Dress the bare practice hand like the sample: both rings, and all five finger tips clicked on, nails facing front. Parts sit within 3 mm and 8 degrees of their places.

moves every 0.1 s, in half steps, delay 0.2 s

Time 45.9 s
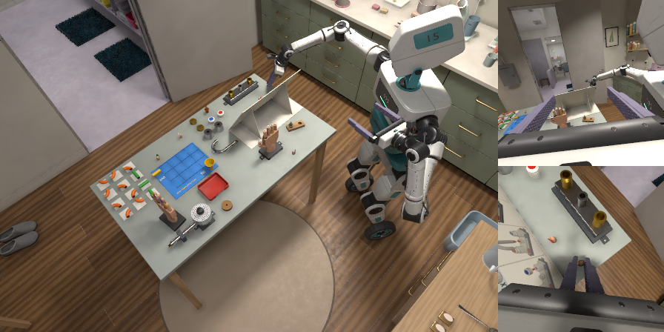C556 R500869650459591501503500600017e600790660 L591762490447511584584502553128e640825411

R498484501
R498462501
R500430500e505476502
R502408499
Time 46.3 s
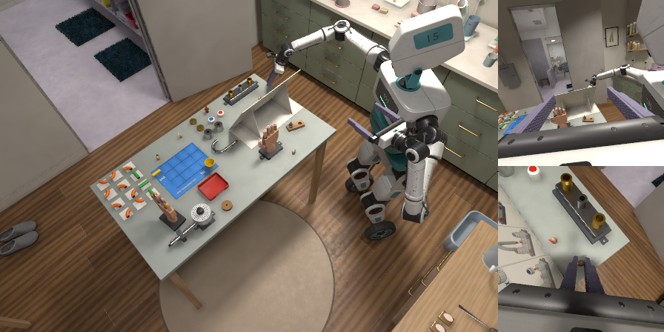C556 R500866651459591501503500600017e601790660 L590762490447511584584502553128e640825411

R499390498
R500386500
R498382501
R499382498
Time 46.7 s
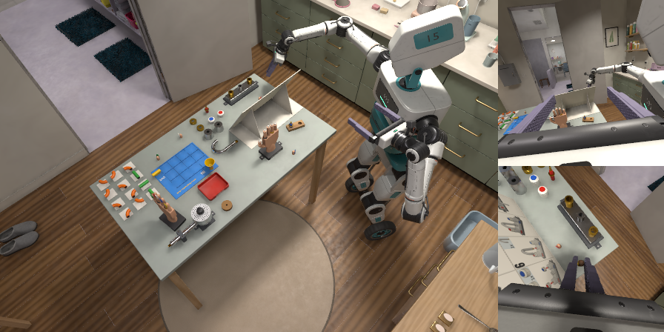C556 R500845650459591501503500600017e602785661 L591762490447511584584502553128e640825411

R499382492501498497500
R500386483
R501394461500496500500e480454475
R500406442500492500500e486454473
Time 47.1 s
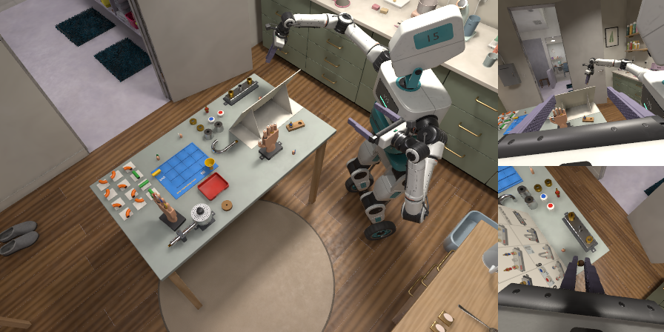C556 R500820649460592501502500600017e600778659 L591762490447511584584502553128e640825411

R501422421500490500500
R503436403500488500500
R503450392500486500500
R506464387500484500500
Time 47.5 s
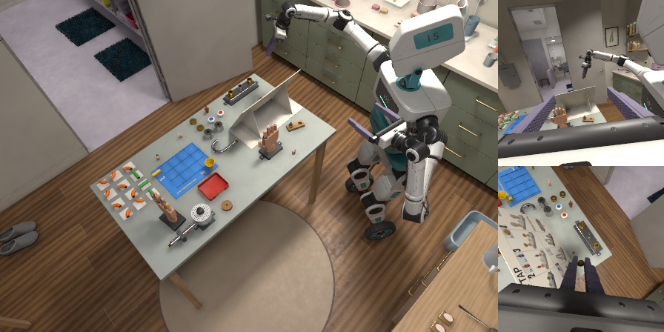C556 R501800635460591499496500600017e596769653 L591762490447511584584502553128e640825411

R504474383500484500500
R503482382500484500500
R505488381498484501500e475478460
R505496381498484501500e476478458
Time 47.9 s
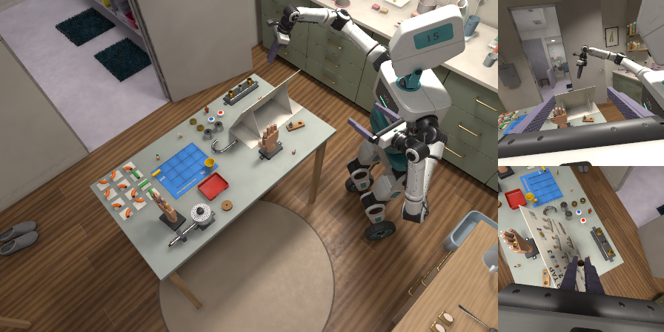C556 R502793611460591495485499599017e591763645 L591762490447511584584502553128e640825411

R505502381498484501500
R505510379499484498500
R505516379499484498500
R504522383498486501500
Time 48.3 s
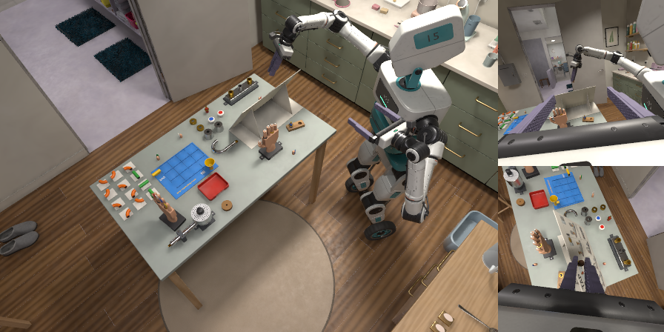C556 R503792585461591490473500596017e586759636 L591762490447511584584502553128e640825411

R506534387499486503500
R505544392498486501500
R503558399500486500500
R503570409500488500500e478516457
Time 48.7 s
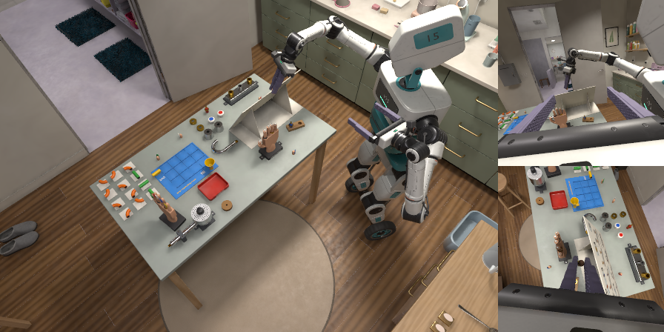C556 R504798559462591485463500593017e579758624 L591762490447511584584502553128e640825411

R502582431498490501500
R502584454498494501500
R502576476498496501500
R501562491
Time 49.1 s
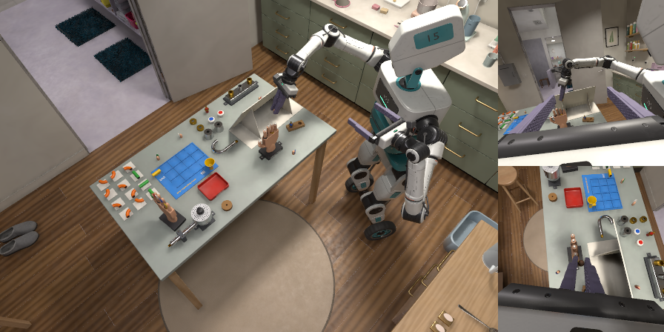C556 R505814542464592482456500590017e574762614 L591762490447511584584502554128e640825411

R499540498
R500520500
R501508502
hold
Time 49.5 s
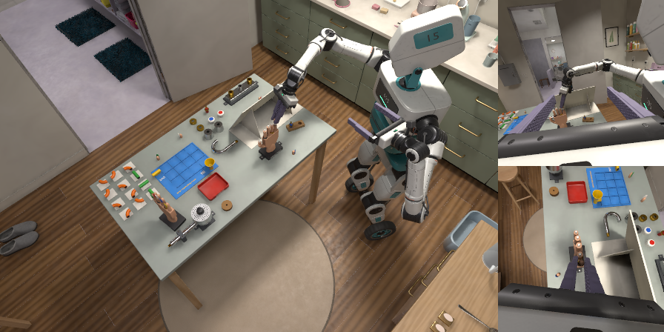C556 R505826539464591481455500589017e572768614 L590762490447511584584502553128e640825411

hold
R500500500
R500502500
R501504502
R501506502
R500508500
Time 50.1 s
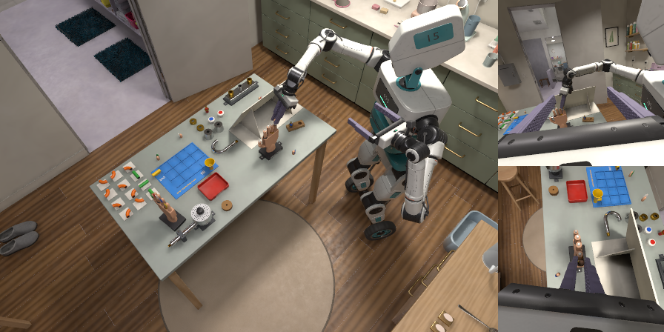C556 R505827539464591481455500589017e571769615 L591762490447511584584502553128e640825411

R500510500
R500514500
R500518500
R501518502
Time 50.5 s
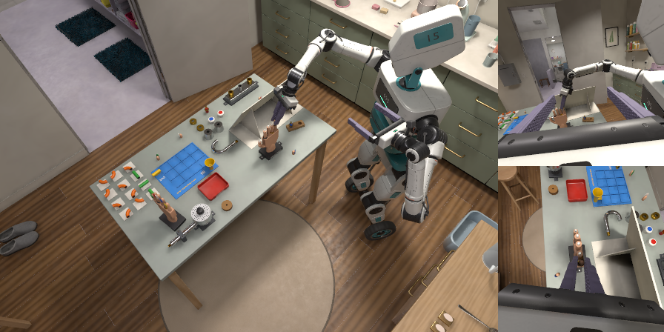C556 R505828540464591481455500589017e571769615 L591762490447511584584502553128e640825411

hold
hold
hold
R501522502
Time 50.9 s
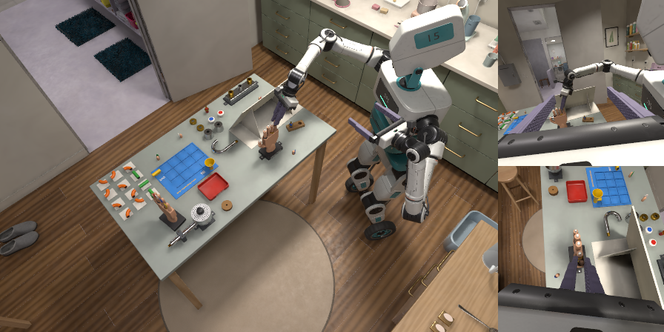C556 R505829540462591481455500589017e571770615 L591762490447511584584502553128e640825411

R501526502
R501530502
R501532502
hold
hold
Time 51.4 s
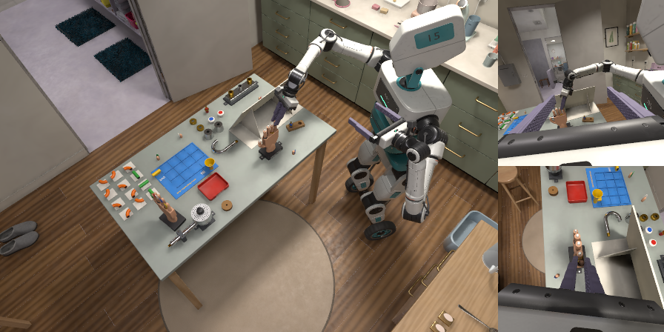C556 R505829540462590480455500589017e571770616 L591762490447511584584502553128e640825411

R501516502
R501510502
R501504502
R501498502
R501496502
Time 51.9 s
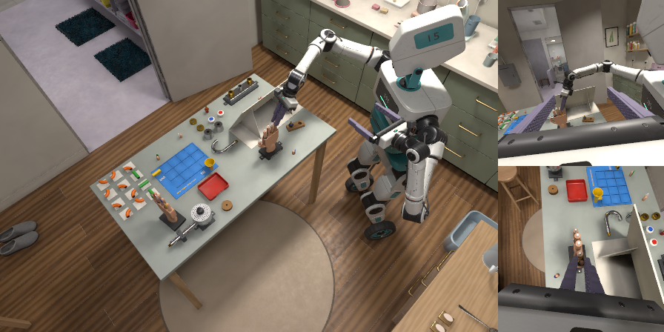C556 R505830540463591481455500589017e571770616 L591762490447511584584502553128e640825411

hold
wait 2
R501500502502500499514
hold
hold
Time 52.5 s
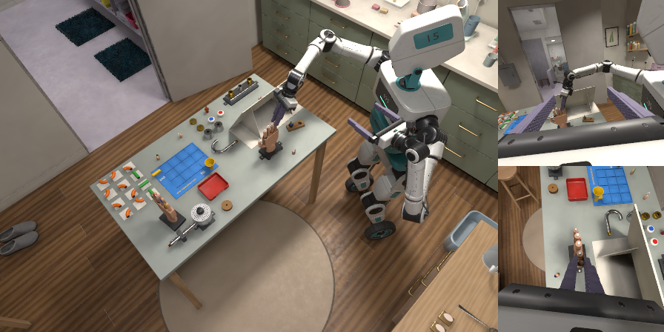C556 R505830540464591481454500589017e571770615 L590762490447511584584502553128e640825411

R501500502500500500500
hold
hold
hold
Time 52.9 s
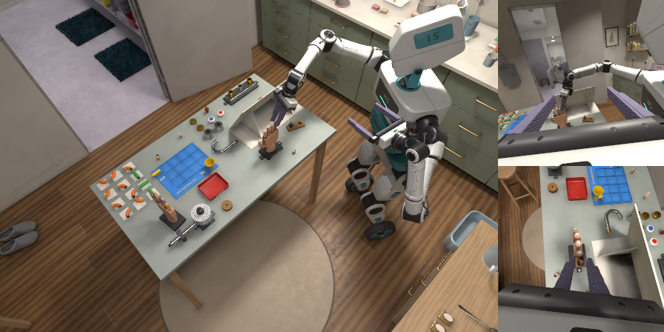C556 R505830540464591482454500589031e571770615 L591762490447511584584502553128e640825411

hold
R502484499
R503468497500500500505
R517448489500494500500
R537442478500484500510
R563464464500472500500
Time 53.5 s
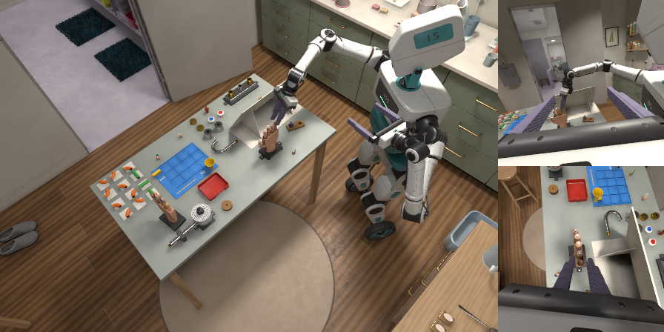C556 R505826540464591482454500589031e571769615 L590762490447511584584502553128e640825411

R583500453500464500511e507492512
R583542453500466500500e502506512
R571576461500472500500
R546604475499480498500
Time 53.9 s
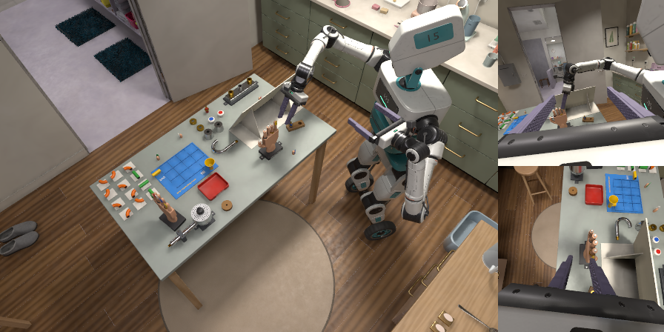C556 R518819532467591475439500579042e573765616 L591762490447511584585502553128e640825411

R521618488499490498500
R507618495
R504610499
R502590499
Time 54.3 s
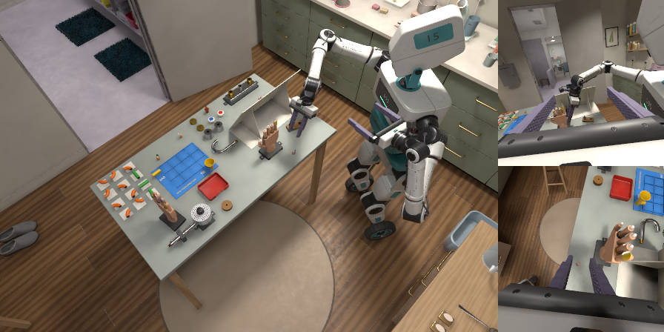C556 R529840526472591471427500569042e571773617 L591762490447511584585502553128e640825411

R500568500e495530498
R499550503e496520495
R498538501e497516499
R500524500e498508494
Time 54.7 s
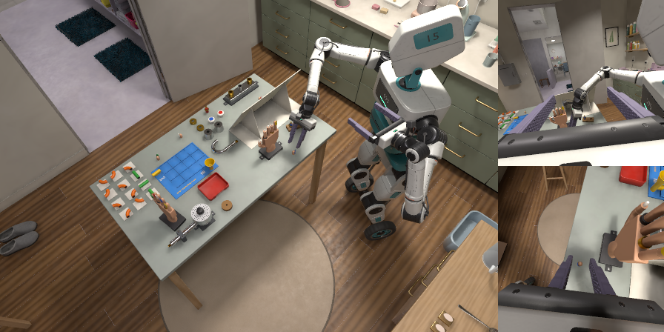C556 R529860526472591470427500569042e569782616 L590762490447511584584502553128e640825411

R500516500
hold
R500502500
hold
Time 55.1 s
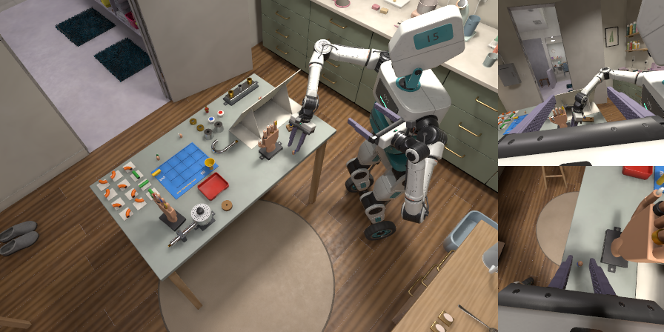C556 R529866526472591470427500569042e569785616 L591762490447511584584502553128e640825411

hold
R501514502500500500495
R501530502500500500488
R501540502500502500500
R500540500500502500486
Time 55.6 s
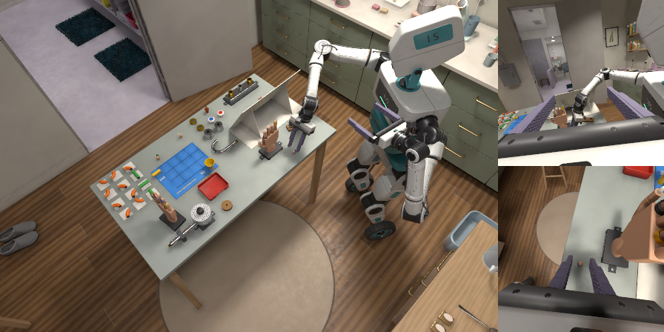C556 R529867526472591470427500569042e569785616 L591762490447511584584502553128e640825411

R500530500
R500518500
hold
R500502500
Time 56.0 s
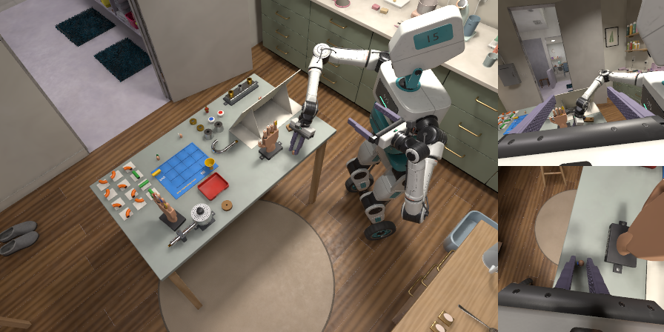C556 R529875526472591471428500569028e568790615 L590762490447511584584502553128e640825411

R500500500500500500472
hold
hold
hold
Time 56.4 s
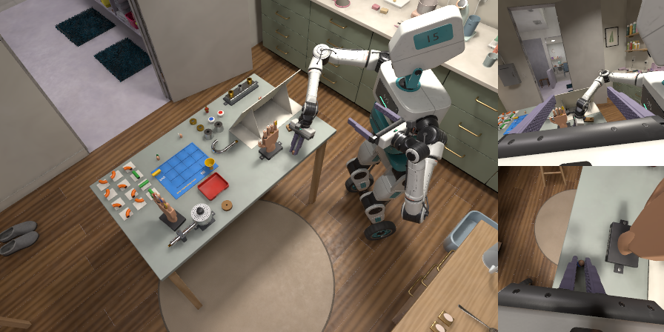C556 R529876526472591471428500569017e568790614 L591762490447511584584502553128e640825411

R500498500
R500488500
R500476500
R500466500
R500464500
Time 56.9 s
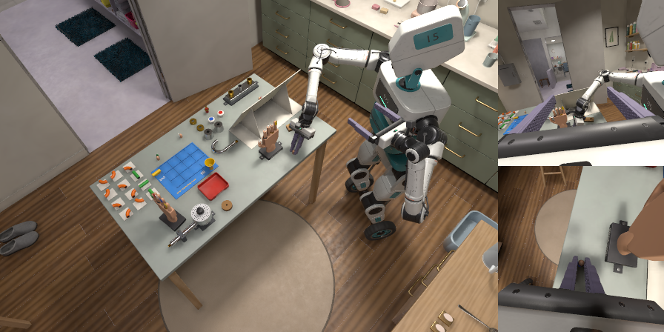C556 R529875526472591471428500569017e568790615 L590762490447511584584502553128e640825411

R500476500
hold
hold
hold
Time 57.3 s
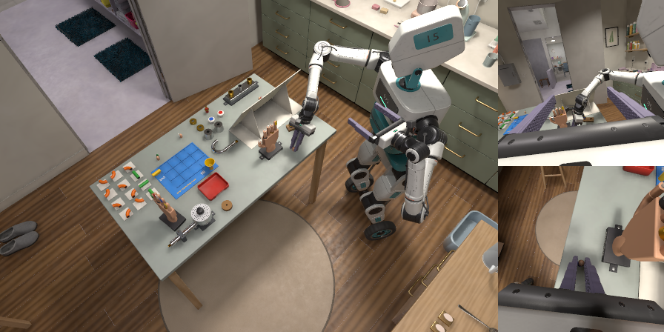C556 R529869527472591471428500569017e568787616 L591762490447511584584502553128e640825411

R500486500
R500466500
R500434500
R500410500e508448504
R496394501e510444505
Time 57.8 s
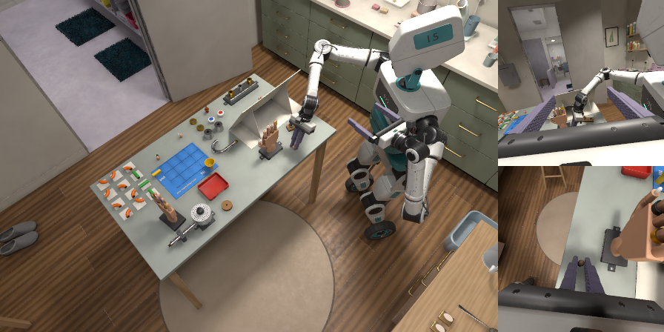C556 R529864527472591471428500569017e569785616 L590762490447511584584502553128e640825411

R492386501500504500500
R479388506500514500500
R462394512502522499500
R442404517502534499500
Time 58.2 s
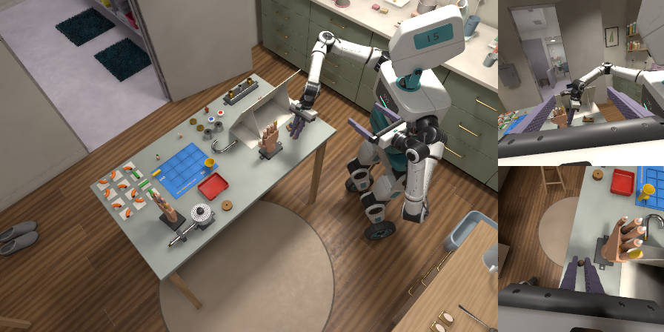C556 R528840527471591471430500571017e571774618 L591762490447511584584502553128e640825411

R425418523500544500500
R414444527500552500500
R412468528501552502500
R430494524501542502500
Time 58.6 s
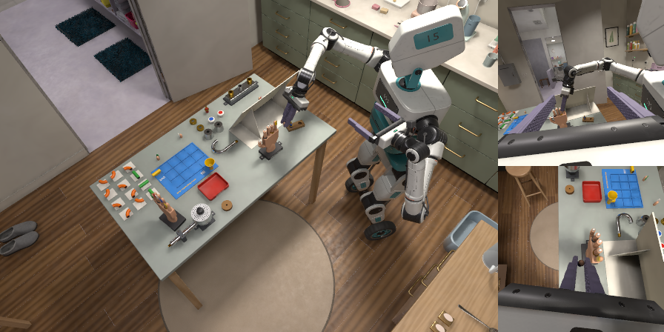C556 R514821531465592481452500588017e572765612 L591762490447511584584502554128e640825411

R452514515501528502500
R476522509501514502500
R491518503
hold
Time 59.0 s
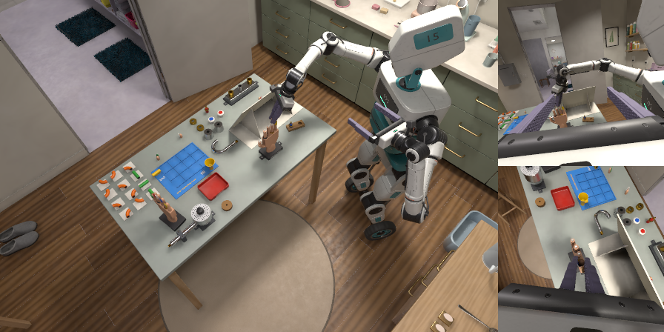C556 R501820535461592491478500597017e571765603 L591762490447511584584502554128e640825411

R500502500
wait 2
R500504500
R502506499
R500510500
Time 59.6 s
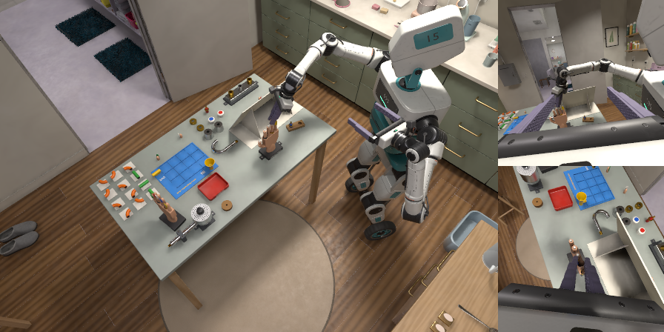C556 R501822536461592491478500598017e570766603 L591762490447511584584502553128e640825411

R500512500
R500516500
R502520499e502500506
R502520499
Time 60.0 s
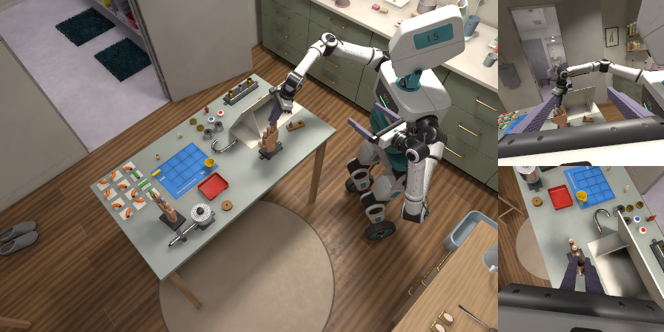C556 R501824536461592491478500598017e570766603 L591762490447511584584502553128e640825411

R502518499499500498500
hold
hold
R502524499
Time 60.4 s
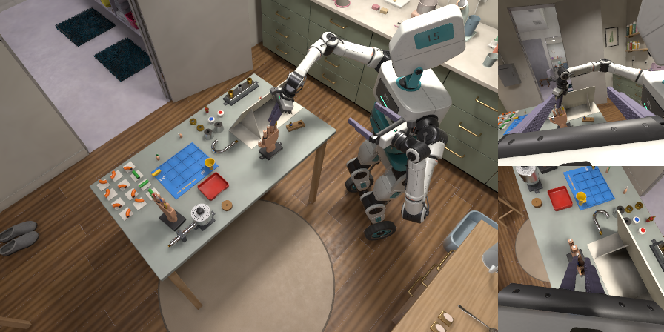C556 R501824536459591491479500598017e570766604 L591762490447511584584502553128e640825411

R502528499
R501530497
R501532497
hold
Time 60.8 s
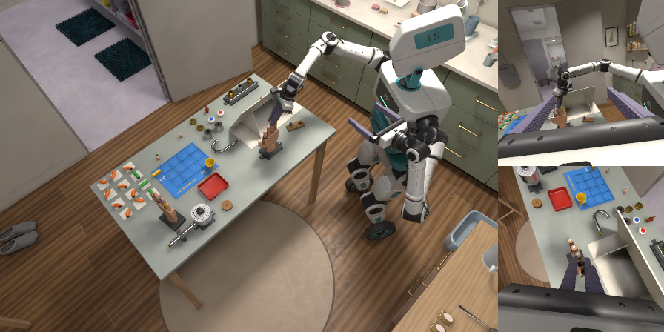C556 R501824536459591491479500598017e570766604 L591762491447511584585502553128e640825411

hold
R501534497
R501536497
R501538497
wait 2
R501526497
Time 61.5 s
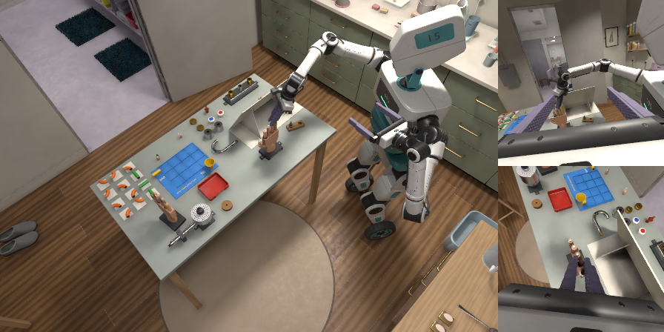C556 R501825536458590491479500598017e570766604 L591762491447511584584502553128e640825411

R501510497
R501504497
R501498497
R501496497
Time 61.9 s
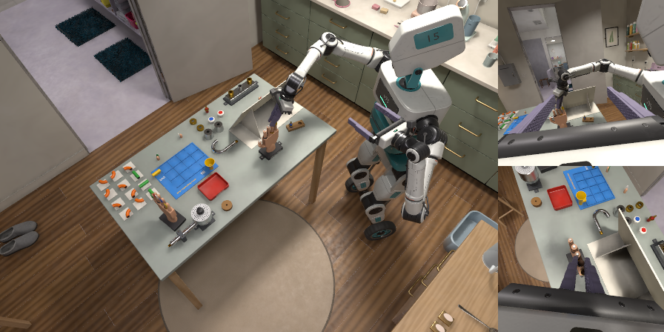C556 R501826536460591491478500598017e570766604 L591762490447511584584502553128e640825411

R501494497
R501494497500500500500
hold
hold
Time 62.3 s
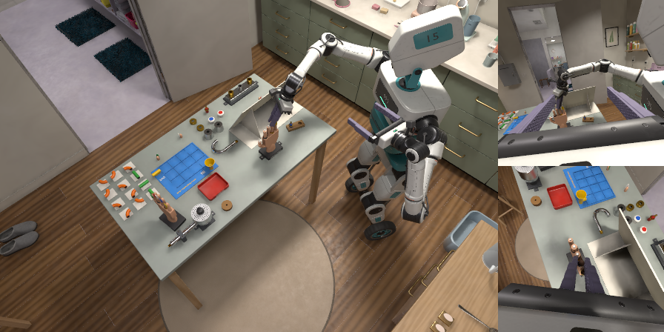C556 R501826536461591491478500598017e570766603 L590762490447511584584502553128e640825411

R502500499
hold
hold
hold
R500500500
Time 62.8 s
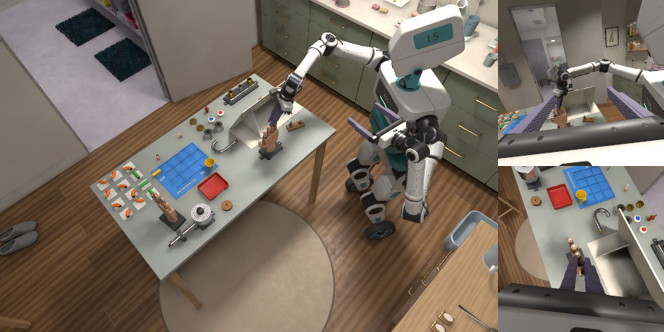C556 R501826536460591491479500598017e570766603 L590762490447511584584502553128e640825411

hold
hold
hold
R500500500500500500514
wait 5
